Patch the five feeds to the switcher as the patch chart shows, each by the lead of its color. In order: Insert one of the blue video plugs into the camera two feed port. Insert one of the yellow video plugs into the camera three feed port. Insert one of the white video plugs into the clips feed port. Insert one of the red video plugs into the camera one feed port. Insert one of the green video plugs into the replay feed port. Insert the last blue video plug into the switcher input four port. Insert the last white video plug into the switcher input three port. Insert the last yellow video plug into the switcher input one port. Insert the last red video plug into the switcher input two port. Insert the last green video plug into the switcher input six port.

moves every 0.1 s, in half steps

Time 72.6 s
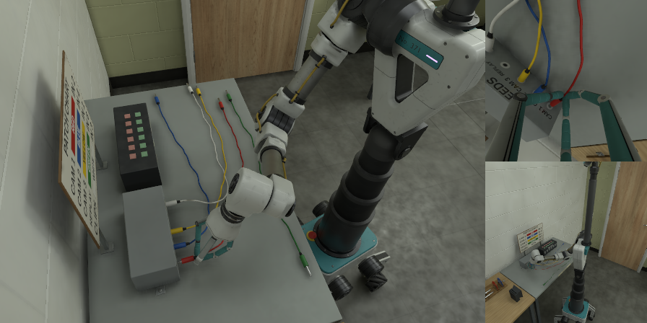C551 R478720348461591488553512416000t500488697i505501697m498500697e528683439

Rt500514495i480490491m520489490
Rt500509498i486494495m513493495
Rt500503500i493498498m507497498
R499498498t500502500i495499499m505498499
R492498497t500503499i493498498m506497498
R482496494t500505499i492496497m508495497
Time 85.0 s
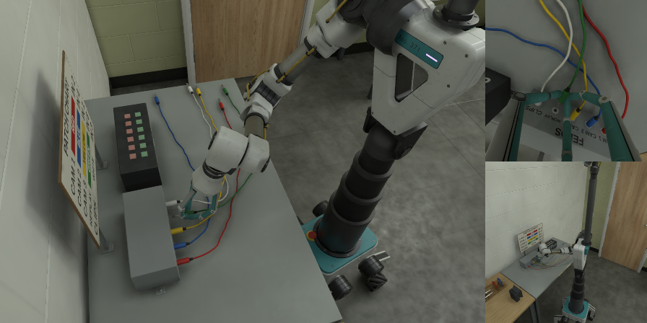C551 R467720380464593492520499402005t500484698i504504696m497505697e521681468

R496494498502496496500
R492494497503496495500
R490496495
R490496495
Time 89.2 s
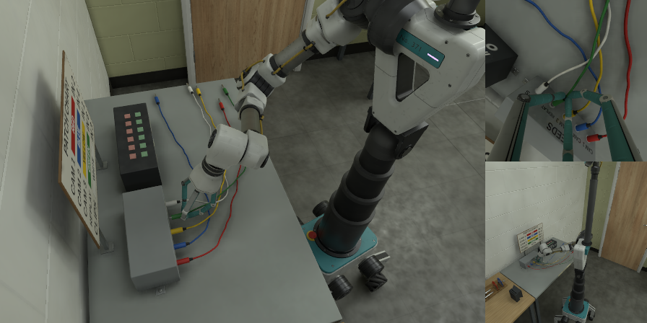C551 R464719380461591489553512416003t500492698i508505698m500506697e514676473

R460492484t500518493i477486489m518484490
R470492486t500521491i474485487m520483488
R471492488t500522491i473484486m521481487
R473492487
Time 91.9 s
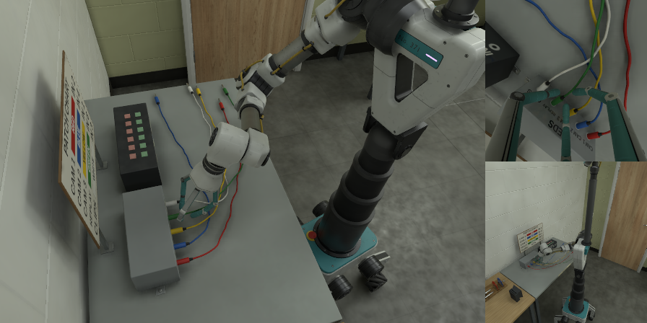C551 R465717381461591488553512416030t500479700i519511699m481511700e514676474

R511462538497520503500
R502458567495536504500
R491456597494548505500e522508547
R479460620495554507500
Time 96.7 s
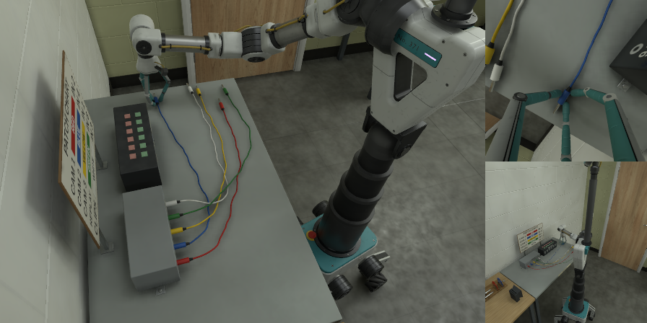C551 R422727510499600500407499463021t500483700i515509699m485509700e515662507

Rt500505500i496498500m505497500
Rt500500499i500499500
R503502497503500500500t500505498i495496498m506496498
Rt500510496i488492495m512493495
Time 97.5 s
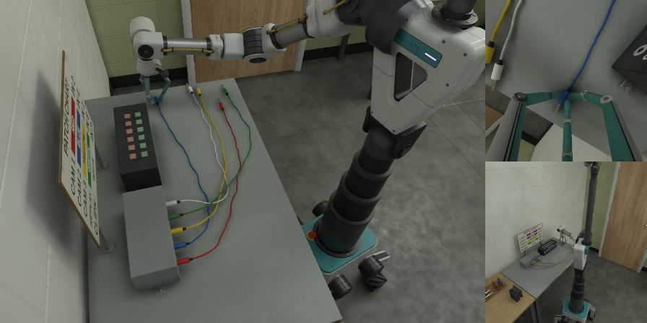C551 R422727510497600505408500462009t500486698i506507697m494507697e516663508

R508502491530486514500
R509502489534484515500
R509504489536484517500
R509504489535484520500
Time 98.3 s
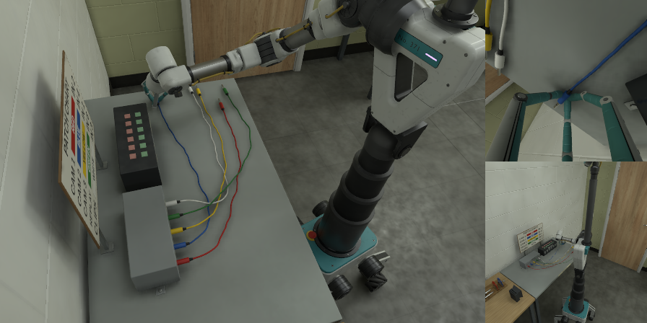C551 R422727509473587541416499446008t500486698i504508697m494507697e527669512

R510510494532484522500t500513496i494489496
R510512494534484524500
R512510495531484524500i495488497m511490495
R510500497521488516500
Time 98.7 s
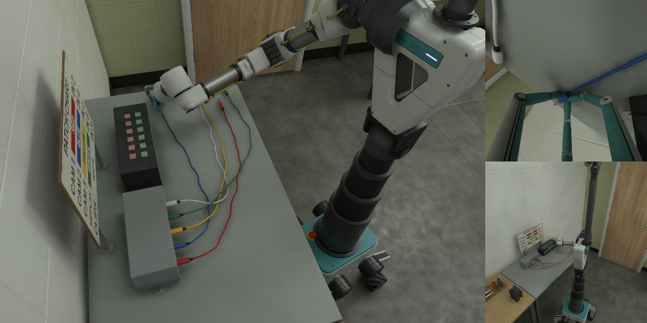C551 R423728509458573553421499438008t500486698i502508696m493507698e532671514

R507488499511492509500i497488497
R503478500
R503472500
R503476500
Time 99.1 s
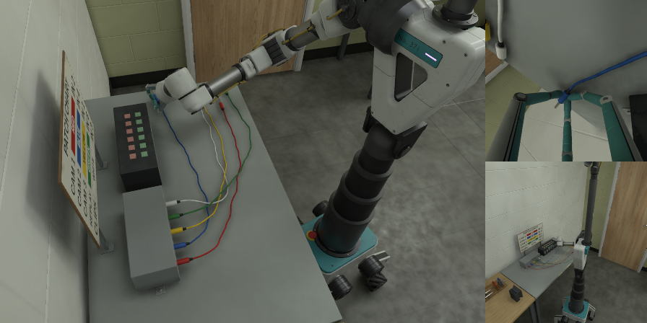C551 R423725509455571554423499437008t500485699i505507697m495506697e534670516

Ri494489496m509492495
hold
hold
R504486499499496498500t500518494i490486494m511489494
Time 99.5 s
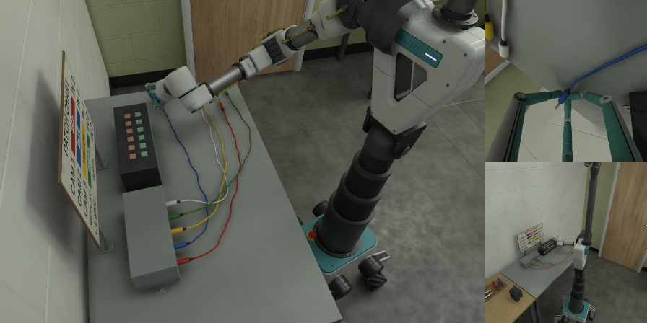C551 R423724509455571554423499436008t500485699i505506697m496506697e534670516

R506476498497490497500t500527489i478480487m522483487
R511462491495478494500t500530487i475478484m526480484
R519452479493468492500t500531487i474478484m526480484
R533444459490456488500
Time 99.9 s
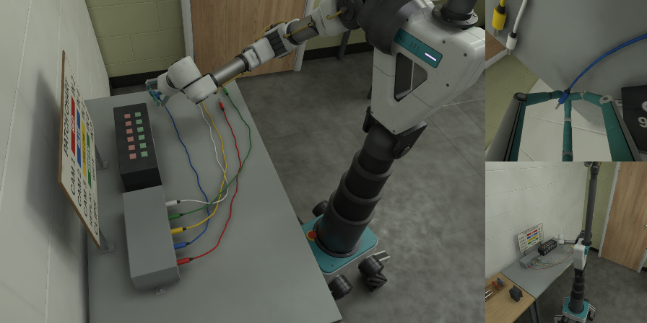C551 R424718506451574546432500427006t500486698i505506696m497506696e536667522

R546442437489448484500
R554448419487440482500
R560458404490438479500
R562470397492438478500
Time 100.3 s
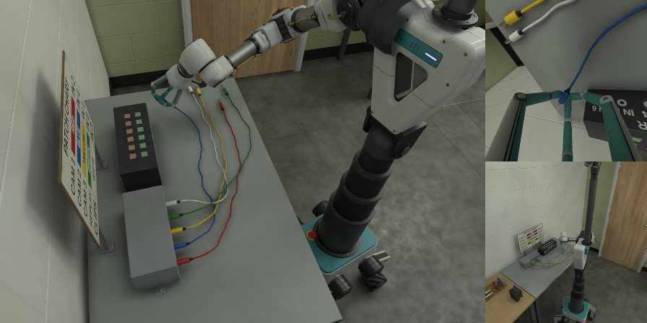C551 R433711491447582523461500408006t500486698i505506696m497506696e540658533

R562480391493438477500
R559492391495436478500
R554502391496436477500i475477484m525479484
R548514396499436477500
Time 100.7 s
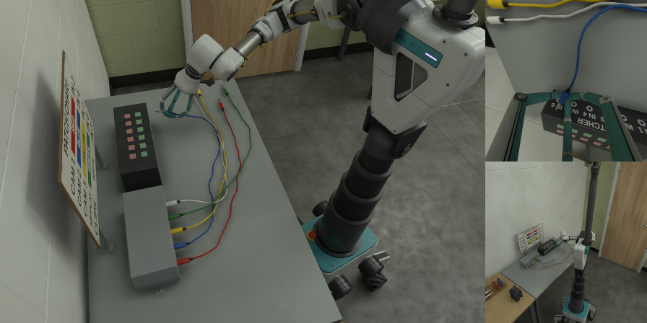C551 R443710471454589502497501400006t500486698i505506696m497506696e539651537

R536524403500440476500
R522532424502448480500
R508534445501458483500m524479485
R501532467499474490500
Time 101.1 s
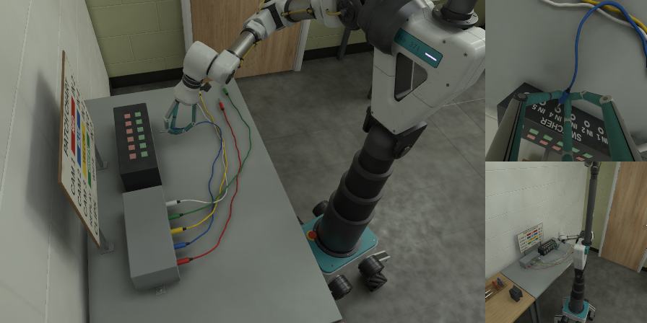C551 R447716458466594491527501404006t500486698i505506696m497506696e531648535

R497524481499486496500
R498516491
hold
hold
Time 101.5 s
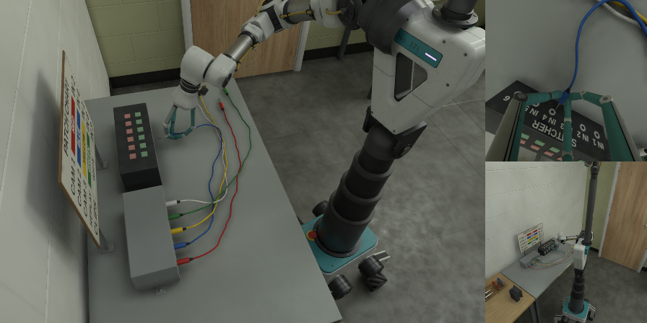C551 R446719457467594490530500405006t500486698i505506696m497506696e530649533

hold
Ri475477484m523478485
hold
hold
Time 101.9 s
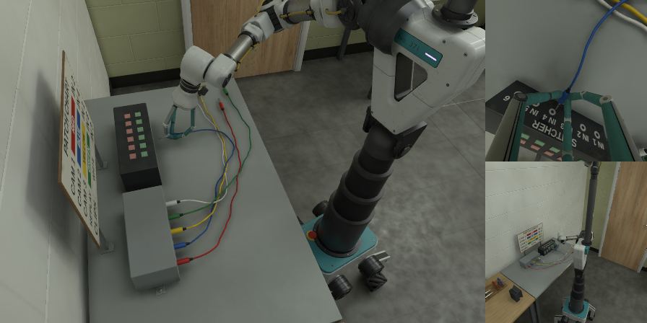C551 R446719457467594490530500405006t500486698i505506696m497506696e530649533

hold
hold
R502498499
R497496497502504499500
R493496495502508496500
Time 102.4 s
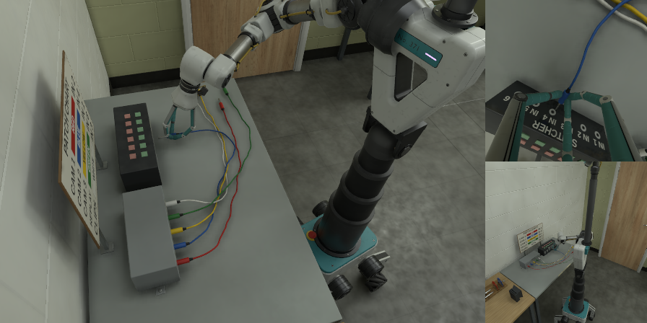C551 R446720457467594490529500404006t500486698i505506696m497506696e530649533

R489494493502510493500
R488494495502510493500
R488494495502508496500
R488494495i476476485m522477486
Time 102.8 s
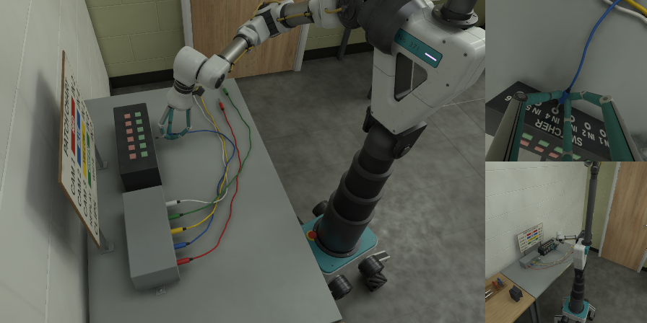C551 R443719456470595493524500403006t500486698i505506696m497506696e527651529

R490496495
R489498496
R489498496
R488496495
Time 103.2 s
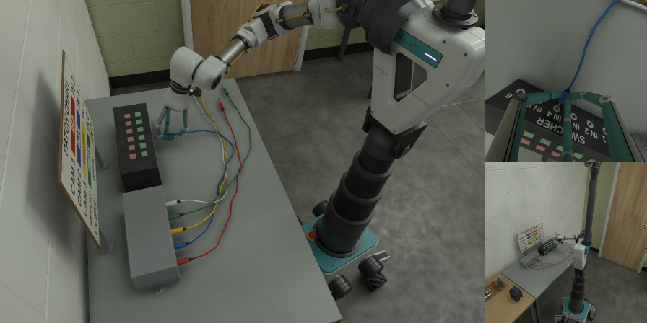C551 R441719455470595493524500403006t500485698i505505696m497505696e525652527

R489496493
R489496493
R488496495
R488496495
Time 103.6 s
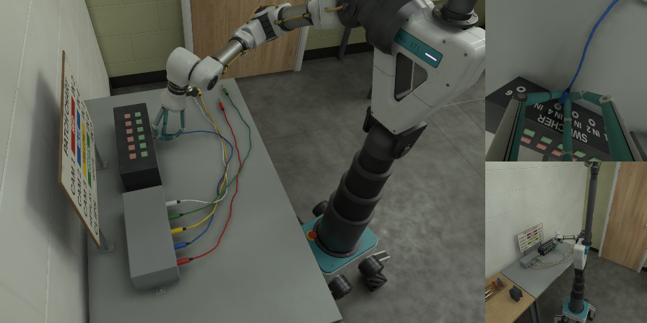C551 R439719455471595493524500403006t500485698i505505697m497505696e524653526

R485496495
R484496493i475477484m520478487
hold
hold
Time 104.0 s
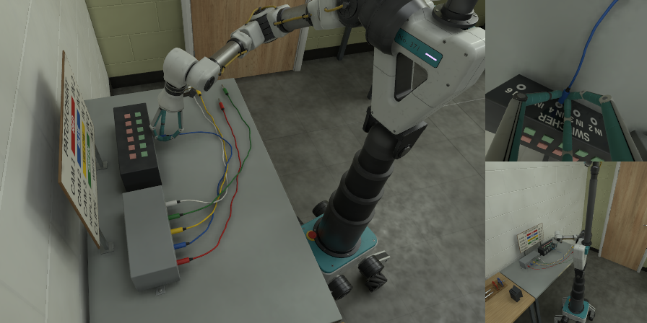C551 R438719454471595493524500403006t500485699i505505697m498505696e523654524

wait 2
R499496498t500524491i481483489m516485491
R502496499500500500500t500508497i493494497m505494497
R504496499t500499500i501500500m499500500
R506498500501498502500t500499500i501500500m499500500
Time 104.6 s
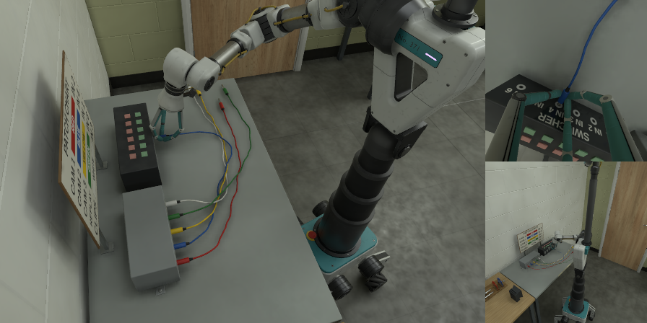C551 R438719454471595493524500403009t500483699i507506697m496506697e523654524

R514498504504488505500t500499500i501501500m499501500
R522498507506476510500t500499500i501501500m498501500e519484528
R529498509508468512500i501500500
R531498508507464515500t500501500i506500502m493500502
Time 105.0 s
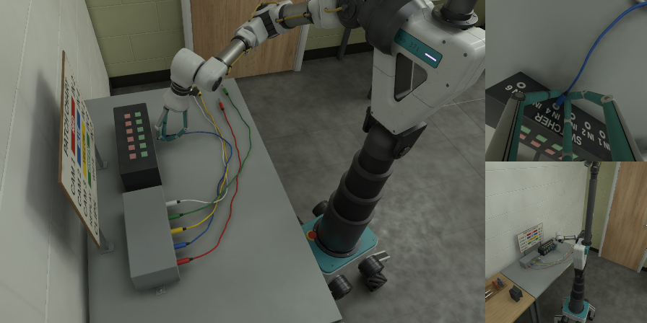C551 R440719455467594492536505407013t500481699i508507697m494507697e525652528

R530498511507462515500t500504501
R531500508507464515500i504501502m495500502
R524498506503474510500t500504500
Rt500506500m499500501
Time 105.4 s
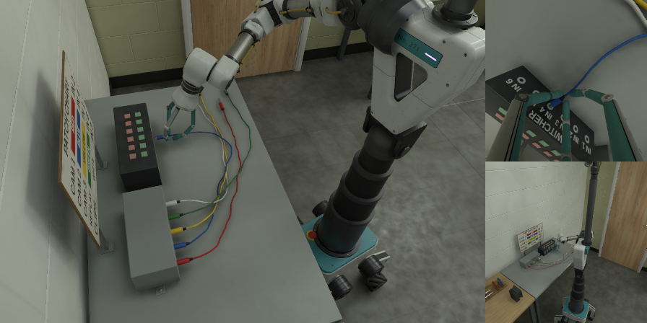C551 R444719456461592489552512416016t500486700i513508700m488507699e529645535

Rt500506500
Rt500505500
Rt500505498i493495498m508496498
R502498499t500511495i484491494m516491494
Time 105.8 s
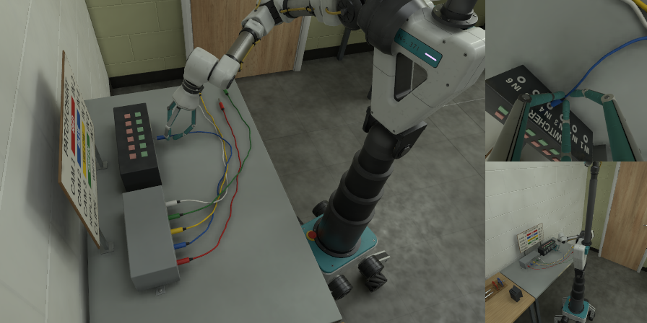C551 R444719457461591488553512416009t500491700i511507699m491505699e530644536

R500498497t500512495i484490494m515491494
R497498497
R492496494
R485496492t500512496i487492495m511492495
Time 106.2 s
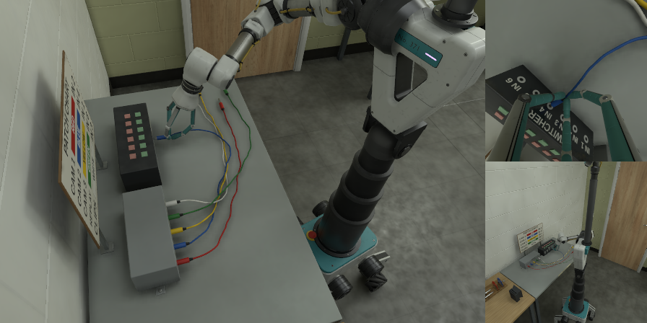C551 R444719456462592488553511416004t500492699i508505698m495505698e529644536

R477494491t500514494i484490493m514490493
R471494488t500517493i481488491m516488492
R466492487t500519493i478487490m518486491
R460490484t500520492i476485488m520484489
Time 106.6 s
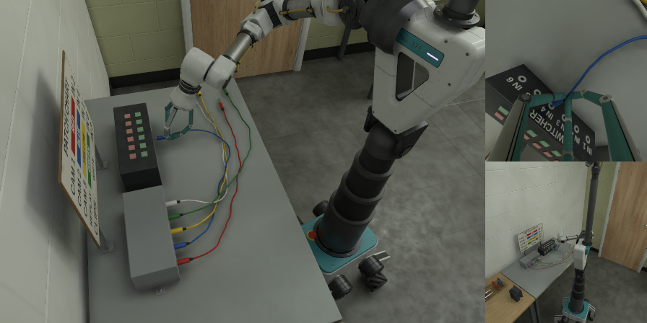C551 R443720456463592489553511416002t500493698i507506698m499507696e528646534

R456490482t500522490i473483486m522482487
R452490481t500522491
R455488481m520481488
hold
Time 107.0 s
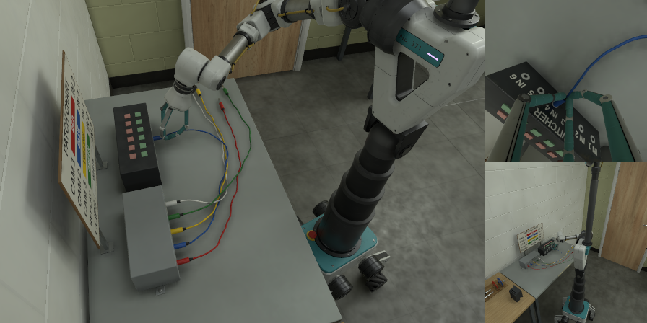C551 R439719456464593490553511416003t500494697i508506698m502508695e526647531

R484490487
R494494490
R503496492
R512496495
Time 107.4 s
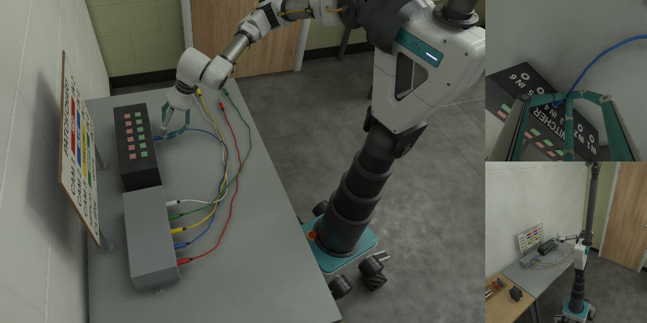C551 R440719456462592489553512416002t500493698i508505698m503506695e526646533

R509496495
hold
hold
hold
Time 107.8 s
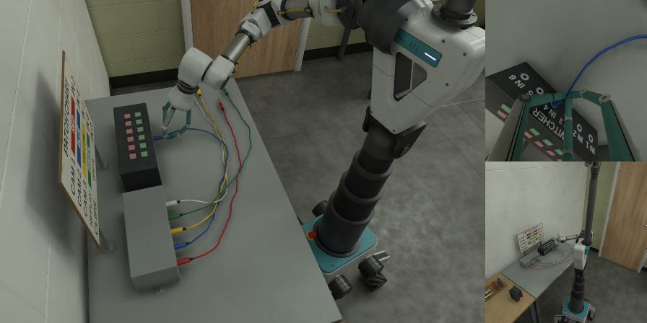C551 R441719456462592489553512416001t500492698i508504698m502505695e527645534

hold
R503496497500500500500
hold
hold
hold
R502496499
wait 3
Rm517484490
R503496497t500515493i480489490m510488494
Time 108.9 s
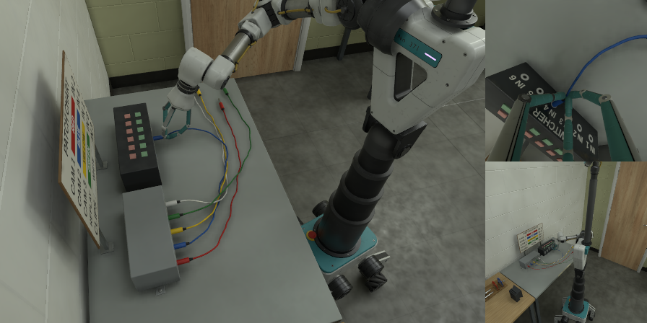C551 R441719456462592489552512416001t500493698i508504698m502505695e527645534

R503496495t500500498i496498497m494498500
R503496495500498503500t500488501i509505501m482505504
Rt500487502i511507501m479507505
Rt500487502i512507501m483507504
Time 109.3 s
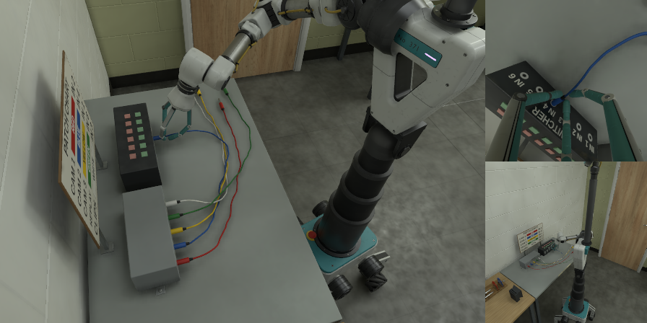C551 R441719455461591488553512416021t500482699i514508699m486509698e528645534

R503498500500500500500t500496501i505503501m494503501
Rm500500501
Rt500502500i499499500m502499500
R506496500
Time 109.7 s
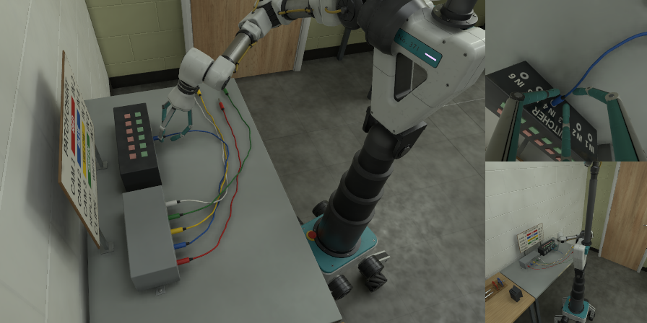C551 R441719455461591488553512416031t500478700i519511699m481511700e528645534

R508494501
R513486502
R516478507500502500500
R523466517498512501500
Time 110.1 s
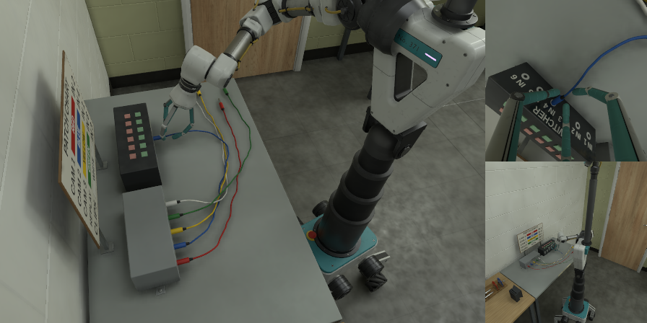C551 R443717456461591489552512416030t500478700i519511699m482511700e528643535

R528458529495526504500
R533454551495544507500e537476534
R534452571494558508500e551492532
R531456589494568508500e563512528
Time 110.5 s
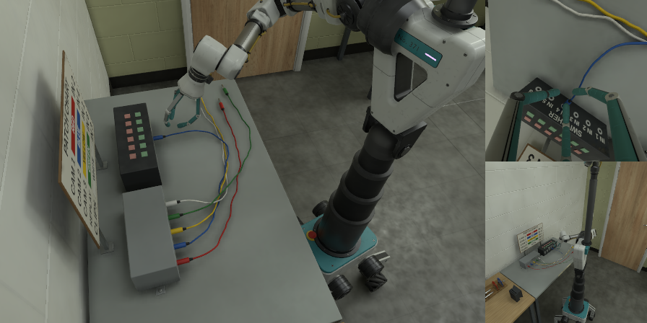C551 R447709466456590496529510405030t500478700i519511699m482511700e533639541

R526464601494572505500e568528521
R520472609495572504500
R515480613497572503500
R511486617497572500500
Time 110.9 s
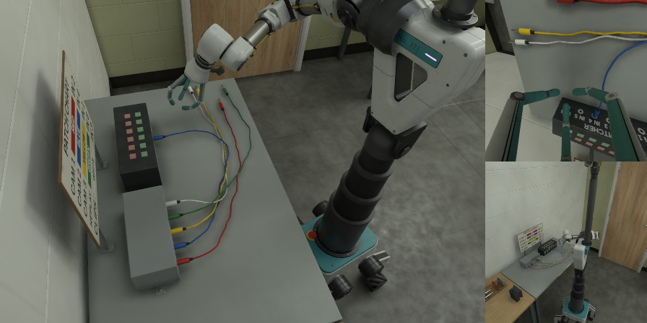C551 R450705486456589512487507401030t500478700i519511699m482511700e544644543

R508494617496572498500
R504500615493572495500
R501506612492570494500
R500510608489570491500
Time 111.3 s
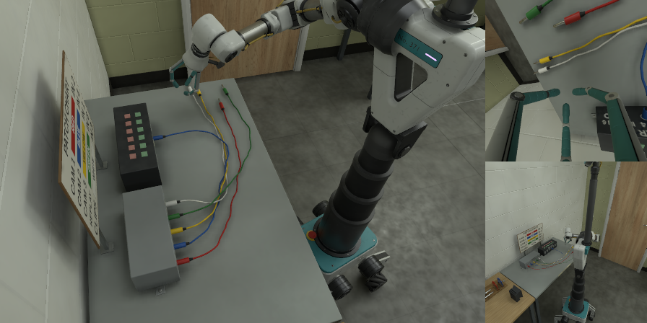C551 R451706506466591524448503415030t500478700i519511699m482511700e549650542

R498516602488570489500
R497522592484568487500
R497530582482566489500
R498532562481558490500
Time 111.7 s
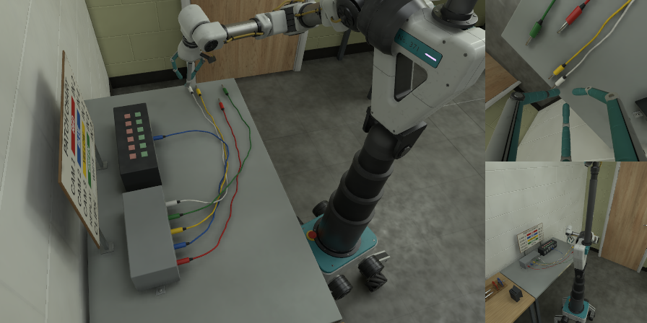C551 R451711522483595525419501442030t500478700i519511699m482511700e548655538

R498530541484546493500
R501524523488530495500
R499518511493518498500
R502512506
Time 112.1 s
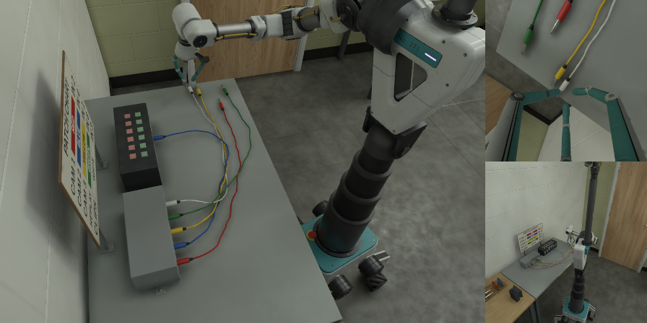C551 R452715526491597521410500457030t500478700i519511699m482511700e547658536

hold
hold
hold
R504508502495500497500
R504518505486502493500
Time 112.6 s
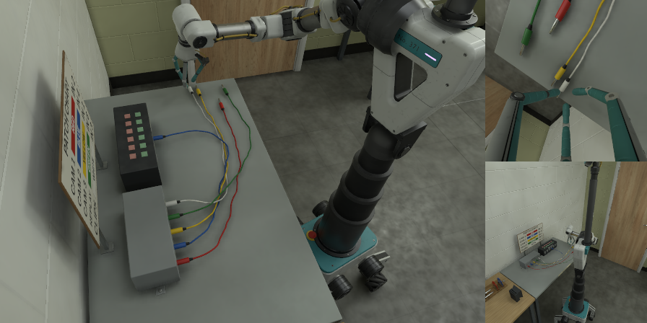C551 R452716527491598520409500458030t500478700i519511699m482511700e547659535

R505528509475504490500
R505532509470504486500
R505532506472504489500
R504530505479502491500
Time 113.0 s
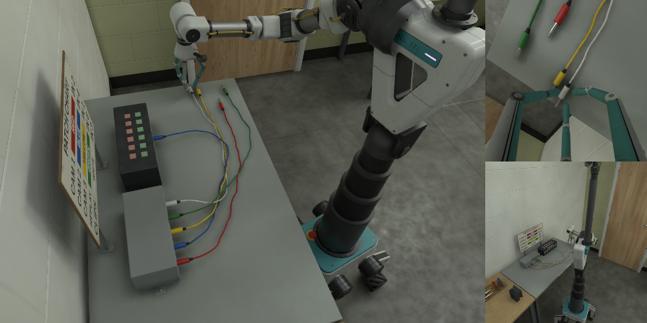C551 R453722527498600505408500460030t500478700i519511699m482511700e545660534

R504528502
R503524500t500503500i498499500m503499500
R503518500t500506500i496498500m504498500
R502510499m504497500
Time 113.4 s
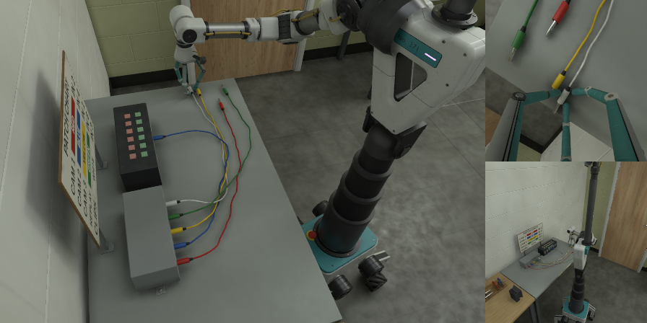C551 R453727527500600500408500460025t500482700i517510699m484510700e545661533

Rt500506500i496498500m504497500
Rt500506500i496498500m504497500
R503502497t500501500i496498500m505497500
R503502497501500502500t500505498i496497498m505497498
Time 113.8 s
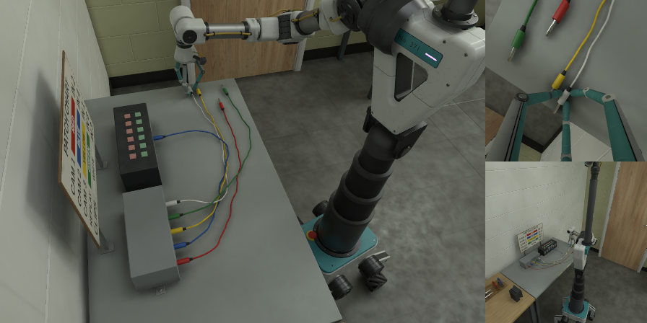C551 R453727527500600501408500460019t500484700i514509700m487508700e545661533

Rt500510496i490493496m510493496
Rt500516494i484490493m515491493
R503502497507498505500m513490494
R503502495514494507500i492490496m509489495
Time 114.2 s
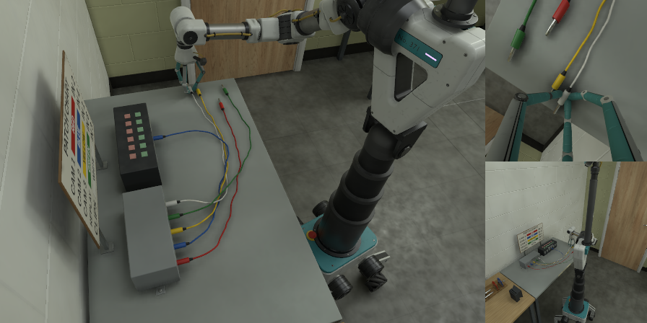C551 R453727527499600502408500460009t500486699i505508697m495507697e545661533

R506502492522490510500i497489498m505489497
R508502491530486514500i497488498m504488497
R508504491534484518500
R509506489535484520500
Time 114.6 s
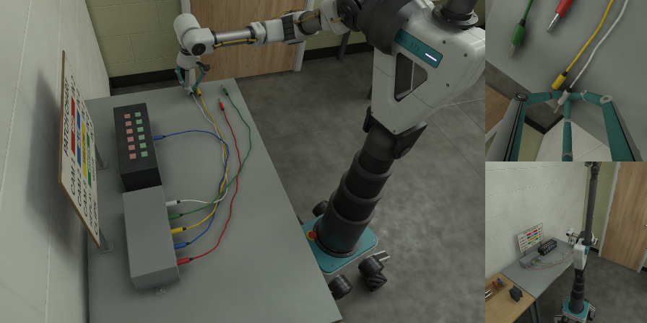C551 R453727527492598517411500454009t500486699i506507697m494507697e549661534

R511508491534484521500i498487497m504488497
R511508491534484521500
R512510492534484521500i500487498m504488497
R512512492535482523500
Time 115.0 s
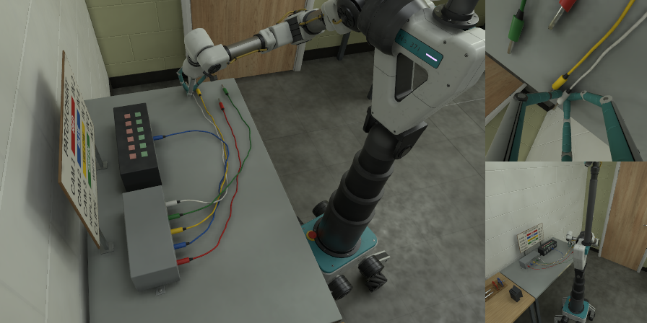C551 R453727526478591535416500446009t500485699i505507696m493506698e554661536

R510512494534482524500t500516495i502487498m504488496
R512514495534482524500
R512514495532484525500
R512514495529484525500i504488500m504488497
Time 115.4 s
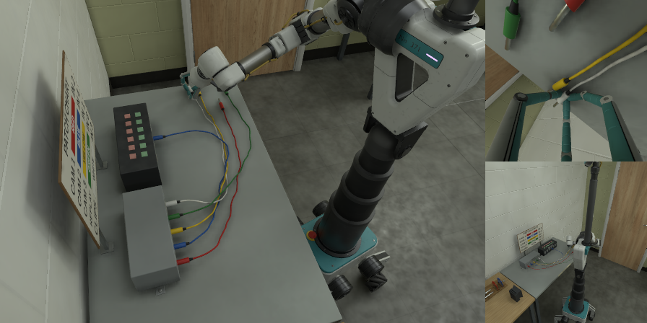C551 R453728526462579549422500438009t500485699i504507696m492505698e559662536

R510504497520488517500
R507492499e509490508
R503480500
R503474500
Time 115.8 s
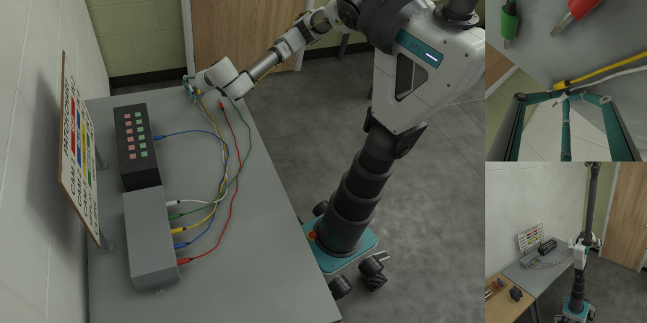C551 R453727526454571553425500434009t500484699i505506697m492504698e562661537

R502476499
hold
hold
R502496499
